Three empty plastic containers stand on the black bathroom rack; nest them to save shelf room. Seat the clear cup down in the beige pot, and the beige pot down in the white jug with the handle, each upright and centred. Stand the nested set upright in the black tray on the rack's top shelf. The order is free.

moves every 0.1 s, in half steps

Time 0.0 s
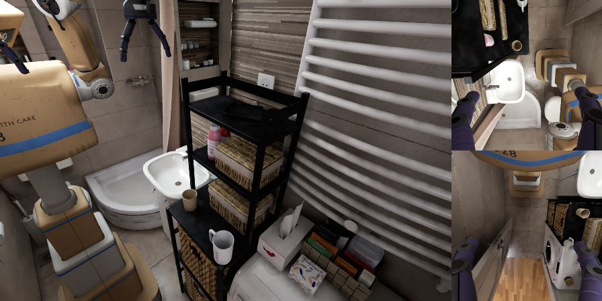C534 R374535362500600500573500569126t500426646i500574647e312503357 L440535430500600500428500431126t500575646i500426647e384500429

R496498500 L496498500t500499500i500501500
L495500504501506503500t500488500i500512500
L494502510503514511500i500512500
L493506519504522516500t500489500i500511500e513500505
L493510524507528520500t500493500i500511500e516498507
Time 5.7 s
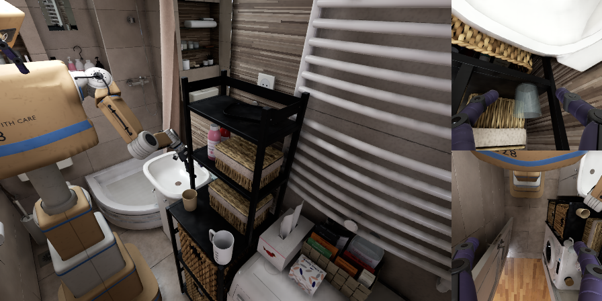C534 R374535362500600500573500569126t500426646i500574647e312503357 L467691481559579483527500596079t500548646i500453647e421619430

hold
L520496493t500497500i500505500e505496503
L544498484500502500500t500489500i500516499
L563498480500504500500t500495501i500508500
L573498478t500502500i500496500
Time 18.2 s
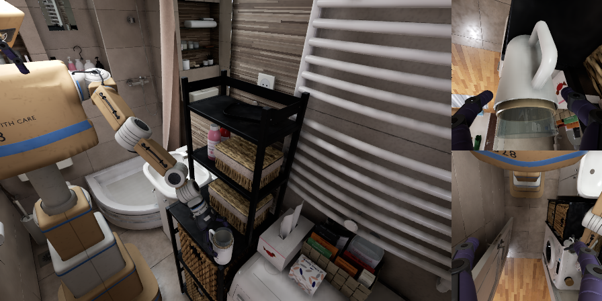C534 R374535362500600500573500569126t500426646i500574647e311503358 L504685369553580471547500588093t500555646i500446647e425594408

hold
L495494501498500499500
hold
hold
hold
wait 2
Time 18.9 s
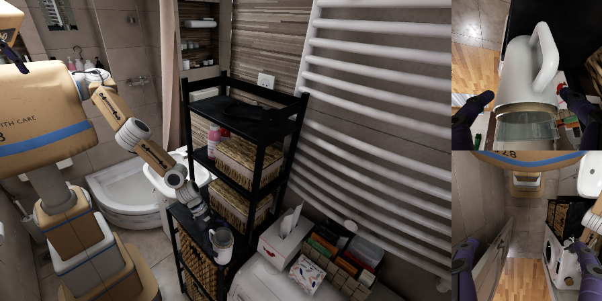C534 R374535362500600500573500569126t500426646i500574647e311503358 L504685369554579471547500588090t500553646i500447647e424595408

L492494502
hold
hold
hold
hold
L497494501t500490500i500512500
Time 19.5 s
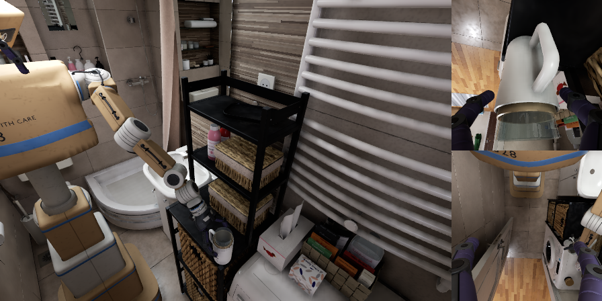C534 R374535362500600500573500569126t500426646i500574647e311503358 L503685369554579471547500588089t500553646i500447647e424594408

hold
Lt500491500i500511500
Lt500502500i500501500
Lt500501500i500508499
L496492502t500494500i500517498
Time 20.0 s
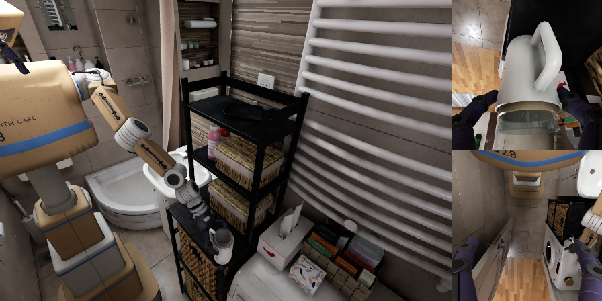C534 R374535362500600500573500569126t500426646i500574647e311503358 L504685369554579471547500588074t500548646i500457646e424595408

L496474502t500488499i500523497
L499452502500498500500t500487499i500519498
L501426498500496500500t500481498i500522497
L501408498500496500500
L505394496500494500500i500523496
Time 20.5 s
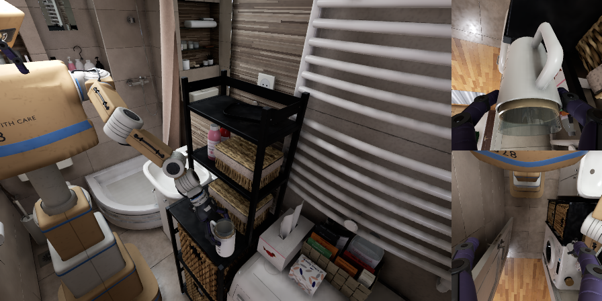C534 R374535362500600500573500569126t500426646i500574647e311503358 L505669368555579472545500589071t500546646i500459647e422582401

L511388497502492501500i500524496
L515382498502492501500
L514384499500492500500
L513382498500490500500
L507384500500490500500
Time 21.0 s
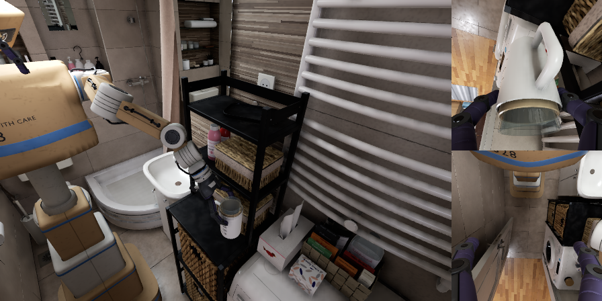C534 R374535362499600500573500569126t500426646i500574647e311503358 L509640368557579477538500593071t500546646i500459647e420562397

L505380503501492498500
L503380507500494500500
L497386510500494500500
L495386513500494500500
L491384515500494500500
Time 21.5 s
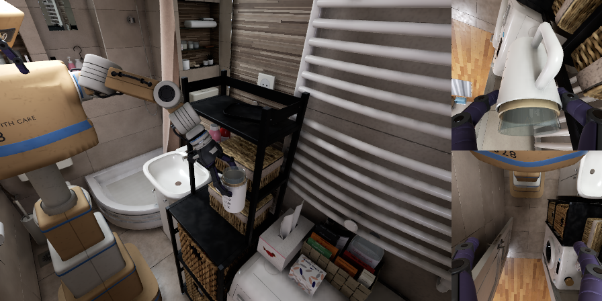C534 R374535362499600500573500569126t500426646i500574647e311503358 L510610370558579480532500595071t500546646i500459647e416544399

L487384518
L483384520502496501500
L479386523502496501500
L477390526500496500500
L478388529
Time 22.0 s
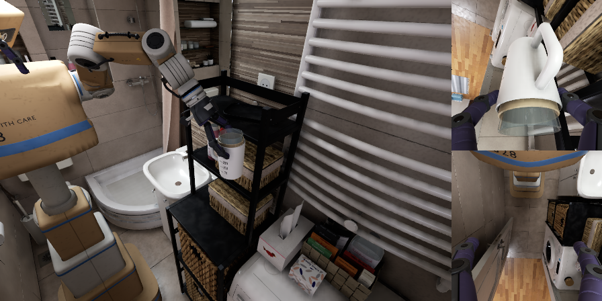C534 R374535362499600500573500569126t500426646i500574647e311503358 L506581376559579482529500596071t500546646i500459647e411528405

L481390533500496500500
L484392539
L492398549500496500500
L500406558500496500500
L513426575500494500500
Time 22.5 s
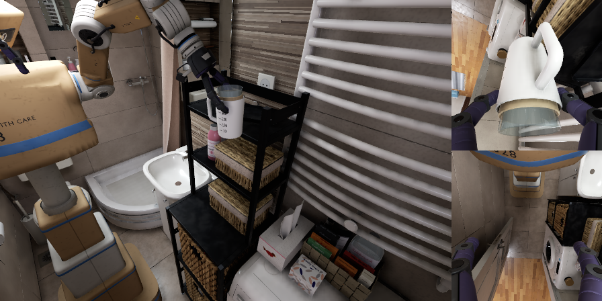C534 R374535362500600500573500569126t500426646i500574647e312503358 L505555389559579484525500597071t500546646i500459647e410515417

L525450587500494500500
L538472597500494500500
L542490597500494500500
L543498600501492498500
L541502599501492498500
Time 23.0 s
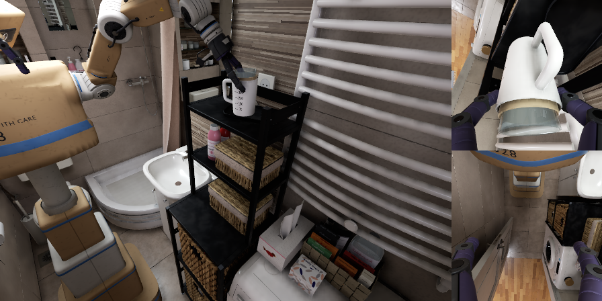C534 R374535362500600500573500569126t500426646i500574647e311503358 L517550415560579488519500598071t500546646i500459647e420513432

L536504589500494500500
L533504582500494500500
L527504565
L517502545501496498500
L506500525
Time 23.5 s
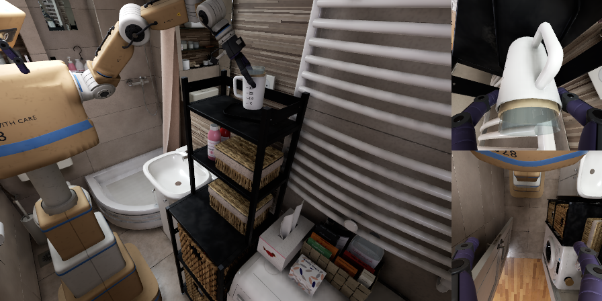C534 R374535362500600500573500569126t500426646i500574647e311503357 L526552432560579491515500599071t500546646i500459647e428516443

Lt500484499
hold
hold
hold
hold
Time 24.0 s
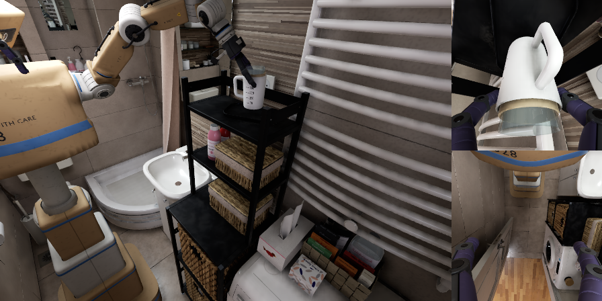C534 R374535362500600500573500569126t500426646i500574647e311503357 L526552432560579491515500599071t500546646i500459647e428516444

L495498501
L494498499
hold
hold
L493498500
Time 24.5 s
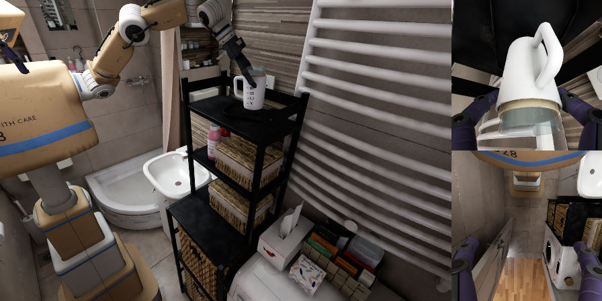C534 R374535362500600500573500569126t500426646i500574647e311503357 L526553432560579491515500599071t500546646i500459647e428516443

hold
L495506501501500503500
L496522500502500508500
L497532501501500510500e528528512
L497532501e518522501
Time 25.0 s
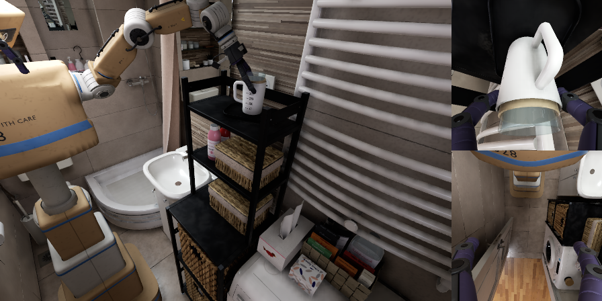C534 R374535362500600500573500569126t500426646i500574647e311503357 L526557432557582492515500599071t500546646i500459647e431518445

L495520501e507512492
L491506499
hold
hold
hold
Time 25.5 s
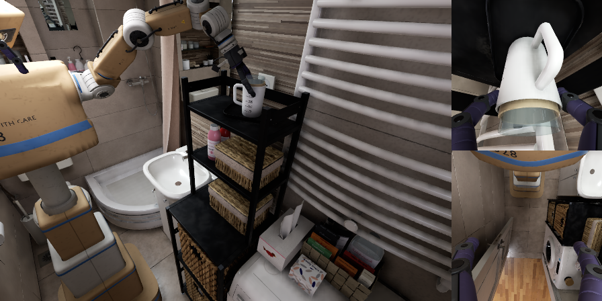C534 R374535362500600500573500569126t500426646i500574647e311503357 L526560432556582492515500599071t500546646i500459647e431519443

L496500500t500492500i500512499
L496498500t500501500i500501500
Lt500502500i500498500
Lt500504500i500496500
Lt500510500i500487500
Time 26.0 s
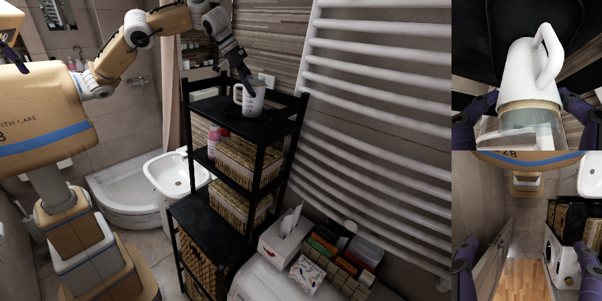C534 R374535362500600500573500569126t500426646i500574647e312503357 L527560432556582492515500599076t500549646i500456647e431519444

L490494501t500513500i500484500
L465482505t500507500i500488500
L438466507t500501500i500495500
L418452509
L409444511
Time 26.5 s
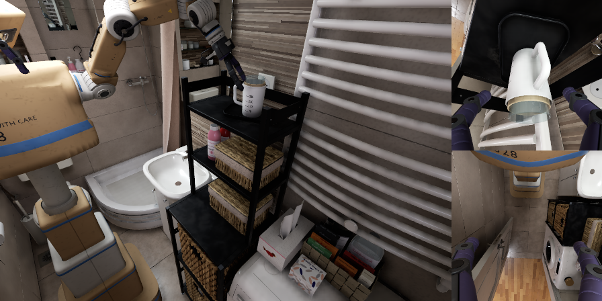C534 R374535362499600500573500569126t500426646i500574647e311503357 L517554434557582491515500599099t500558646i500442647e421511438

L414444512
L423446512
L438456510
L453466509
L470478503
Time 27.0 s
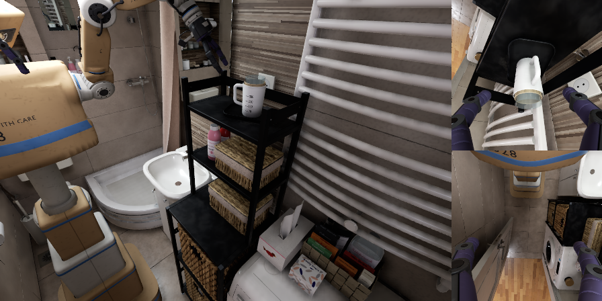C534 R374535362499600500573500569126t500426646i500574647e312503358 L498542437557582491515500599099t500558646i500442647e406503435

hold
hold
hold
hold
hold
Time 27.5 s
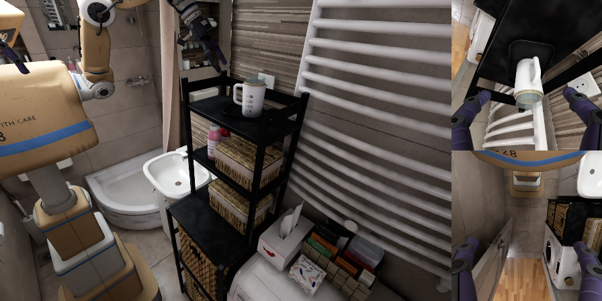C534 R374535362500600500573500569126t500426646i500574647e312503357 L498542437556582491515500599099t500558646i500442647e406503435

hold
hold
L496496500
hold
hold
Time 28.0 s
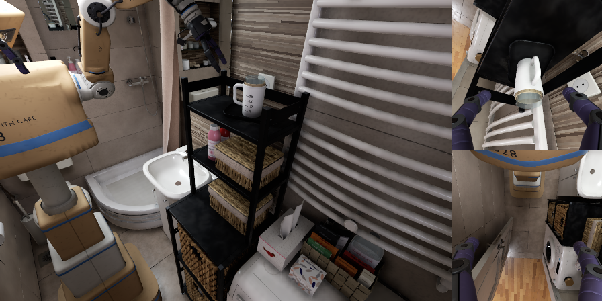C534 R374535362500600500573500569126t500426646i500574647e312503357 L498541437556582491515500599099t500558646i500442647e406503435

hold
hold
hold
hold
hold
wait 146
done
